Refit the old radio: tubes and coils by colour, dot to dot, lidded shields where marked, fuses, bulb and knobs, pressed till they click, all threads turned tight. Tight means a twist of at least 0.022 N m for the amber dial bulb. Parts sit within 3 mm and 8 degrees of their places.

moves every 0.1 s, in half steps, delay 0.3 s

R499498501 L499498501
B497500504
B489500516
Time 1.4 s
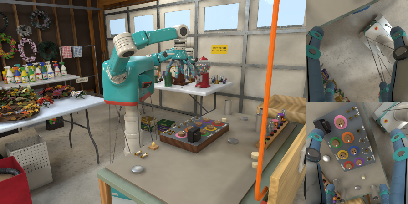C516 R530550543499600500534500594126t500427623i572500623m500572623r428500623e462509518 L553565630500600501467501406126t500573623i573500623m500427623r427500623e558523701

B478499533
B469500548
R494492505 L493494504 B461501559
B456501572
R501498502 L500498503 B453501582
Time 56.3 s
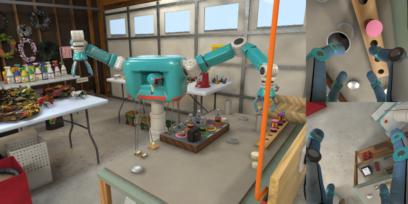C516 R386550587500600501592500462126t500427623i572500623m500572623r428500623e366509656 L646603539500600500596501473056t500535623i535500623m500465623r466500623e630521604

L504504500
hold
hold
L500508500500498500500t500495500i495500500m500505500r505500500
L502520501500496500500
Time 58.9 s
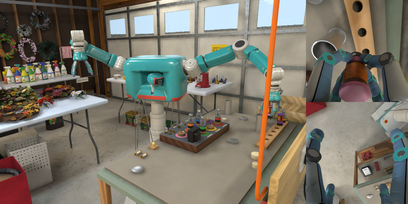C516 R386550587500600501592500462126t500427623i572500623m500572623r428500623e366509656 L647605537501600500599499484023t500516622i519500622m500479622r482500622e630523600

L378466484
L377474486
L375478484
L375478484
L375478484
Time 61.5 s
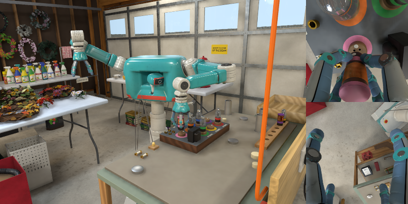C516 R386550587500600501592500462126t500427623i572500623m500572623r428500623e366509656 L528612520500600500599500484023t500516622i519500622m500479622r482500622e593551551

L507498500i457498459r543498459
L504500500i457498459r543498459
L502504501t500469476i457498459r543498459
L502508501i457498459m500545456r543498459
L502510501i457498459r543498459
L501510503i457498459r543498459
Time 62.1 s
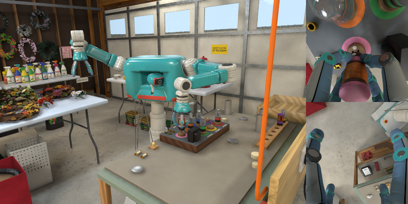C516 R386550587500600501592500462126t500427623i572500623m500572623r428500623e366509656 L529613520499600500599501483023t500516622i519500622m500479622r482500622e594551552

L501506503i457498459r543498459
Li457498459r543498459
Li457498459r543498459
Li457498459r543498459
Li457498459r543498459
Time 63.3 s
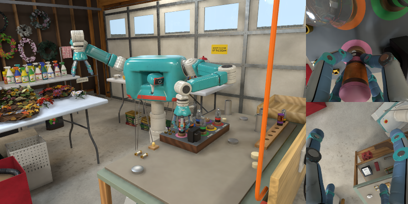C516 R386550588500600500592500462126t500427623i572500623m500572623r428500623e366509656 L529617520499600500599501483023t500516622i519500622m500479622r482500622e594553552

L502518501
L502506501
L502496501
L502492501
L502492501
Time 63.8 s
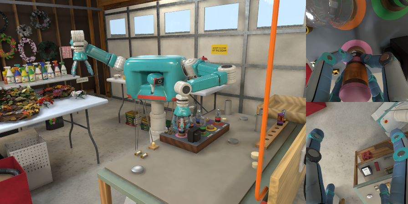C516 R386550588500600500592500462126t500427623i572500623m500572623r428500623e366509656 L529617520499600500599501483023t500516621i519500621m500479622r482500622e594554552

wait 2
Lt500482489i473500484m500528484r527500483
L502494501t500499500i499500500m500501500r501500500
L502496501t500501500i501500500m500499500r499500500
L502498501t500502500i502500500m500498500r498500500
Lt500503499i502500499m500498499r498500499
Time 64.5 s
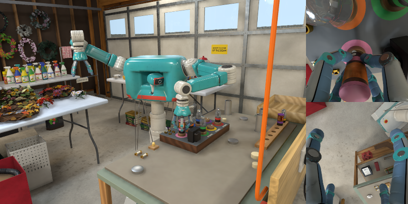C516 R386550587500600501592500462126t500427623i572500623m500572623r428500623e366509656 L529617520499600500599501483024t500516621i519500622m500479622r482500622e594553552

L501494503t500509500i507500500m500493500r492500500
L501476503t500514501i514500500m500487500r487500500
L501452503t500512501i511500500m500490500e500472500
L501420503i507500500m500495500
L507396504500498500500
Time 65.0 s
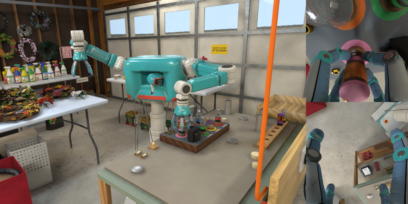C516 R386550587500600501592500462126t500427623i572500623m500572623r428500623e366509656 L529616520499600500599501483038t500524622i525500622m500473623r475500622e594553552

L536394514502490501500t500501500
L568408524502480501500t500501500
L599446534500472500500
L619484540500466500500
L628504541501462498500
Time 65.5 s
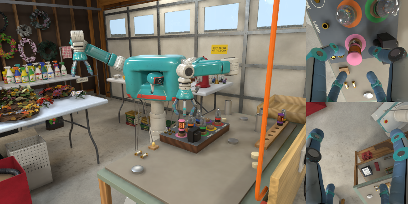C516 R386550587500600501592500462126t500427623i572500623m500572623r428500623e366508656 L534594522499600500599501488055t500534623i534500623m500465623r466500623e598543554

L628508541501462498500
L625510542500464500500
L627510543500464500500
L627510543501462498500e537456606
L628508541501462498500
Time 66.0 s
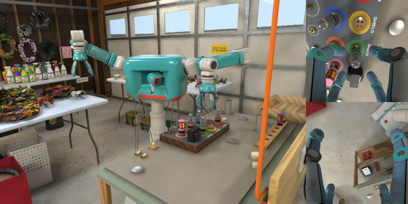C516 R386550587500600501592500462126t500427623i572500623m500572623r428500623e366509656 L566591532499600500598501521056t500535623i534500623m500465623r466500623e620532575

L626508540500464500500
L628508541500464500500
L627508543501462498500
L627508543501462498500
L626510540500464500500e498484548
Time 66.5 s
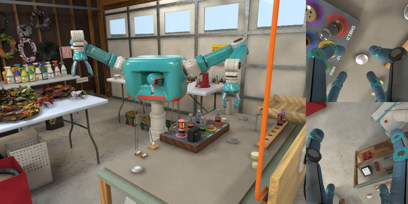C516 R386550587500600501592500462126t500427623i572500623m500572623r428500623e366509656 L600594543499600500585501553056t500535623i534500623m500465623r466500623e630520604

L626510540500464500500e499492539
L625510542501462498500e499496528
L627508543501462498500e501500517
L625508542499464497500e503506507
L625510542498464499500e507512497
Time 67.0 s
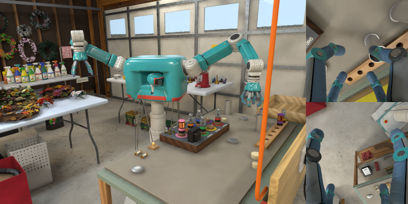C516 R386550587500600501592500462126t500427623i572500623m500572623r428500623e366509656 L634597554499600500561501579056t500535623i534500623m500465623r466500623e629514619

L627510543500462500500e510518485
L624510541500462500500e512524474
L617514539501464498500e514534464
L608516535501468498500
L577520525500478500500
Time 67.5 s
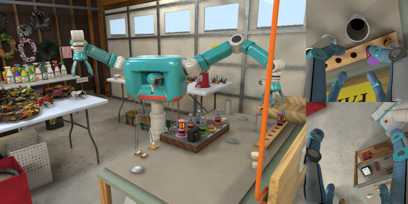C516 R386550588500600500592500462126t500427623i572500623m500572623r428500623e366509656 L668600565499600500530500595056t500535623i534500623m500465623r466500623e630516620

L546522513499488497500
L520514506499494497500
hold
L501498503
hold
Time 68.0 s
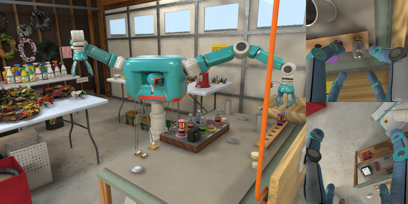C516 R386550587500600501592500462126t500427623i572500623m500572623r428500623e366509656 L689606572500600500510500600056t500535623i534500623m500465623r466500623e633525610

L502500501t500497500i497500500m500504500r503500500
L500510500t500496500i496500500r504500500
L500524500500498500500t500496500m500504500
L498544499500496500500t500496500i496500500m500504500r504500500e497512467
L498560499500496500500t500496500m500504500e494518454
L497568501500494500500t500496501i496500501m500504501r504500501e494528449
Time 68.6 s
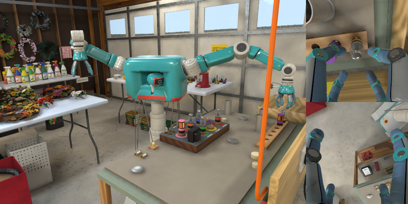C516 R386550587500600501592500462126t500427623i572500623m500572623r428500623e366509656 L689608572500600500509500600050t500531623i532500623m500468623r469500623e633525608

L499566502500494500500t500496501i496500501m500504501
L501552503500496500500t500495500i496500500m500505500r504500500
L500532500t500494500i495500500m500506500r505500500
L499514502500498500500t500494500i495500500m500506500r505500500
Lt500495500i495500500m500506500r505500500
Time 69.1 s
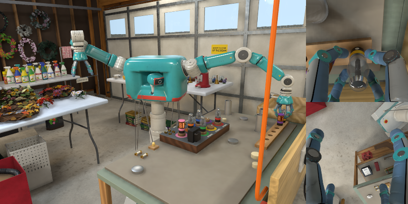C516 R386550587500600501592500462126t500427623i572500623m500572623r428500623e366509656 L688624572500600500504500600039t500525624i527500623m500474624r473500623e632532597

Lt500498500i495500500m500506500r505500500
Lt500500499i495500500m500501499r501500500
Li495500500
Lt500491496i490500495m500513494r512500495
L500500500t500477488i473500482m500532481r531500481
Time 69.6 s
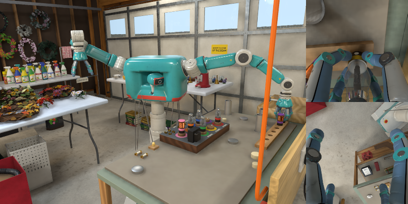C516 R386550587500600501592500462126t500427623i572500623m500572623r428500623e366509656 L688627572500600500503500600028t500520624i520500623m500479625r478500624e631535594

Lt500471482i465500472m500540471r540500471
Li466500474
Li467500475m500538472r538500472
hold
hold
L500478500
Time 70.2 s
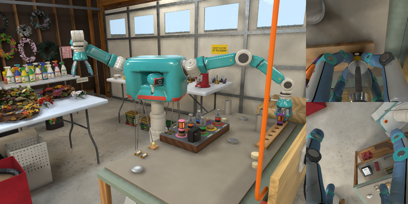C516 R386550587500600501592500462126t500427623i572500623m500572623r428500623e366509656 L688628572500600500503500600024t500518623i517500622m500481623r479500623e631535594

L500456500
L501436503e501460536
L496424502500502500500e498452537
L481406497500508500500e491436548
L456396487500516500500
L423418479500528500500
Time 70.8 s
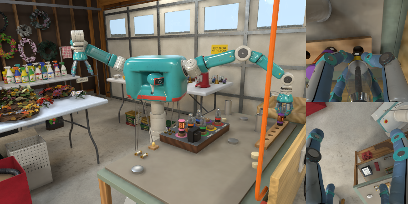C516 R386550587500600501592500462126t500427623i572500623m500572623r428500623e366509656 L688618572500600500503500600024t500518623i517500622m500481623r479500623e632530599

L393452470500540500500
L379476463500548500500t500470479i464500470m499541467r541500466
L374486463500550500500t500468476i461500465m499544462r544500461e479462529
L371492465499548502500i461500466m499543462e484474521
L372492466499548502500t500473482i467500475m498538472r539500471e490484515
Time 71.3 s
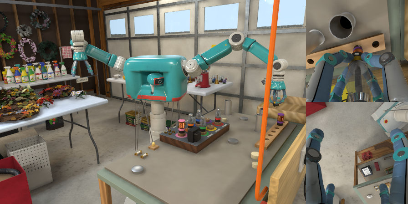C516 R386550588500600501592500462126t500427623i572500623m500572623r428500623e366509656 L669599567501600500528499596024t500518623i517500622m500481623r479500623e627512613

L372492466501548503500t500474483i468500476m498537473r538500472e494492506
L373490464501548503500m498538473e498498496
L375492466500548500500m498538473e500502486
L372492466500548500500m498538472e505510477
L374492467500548500500m498538472
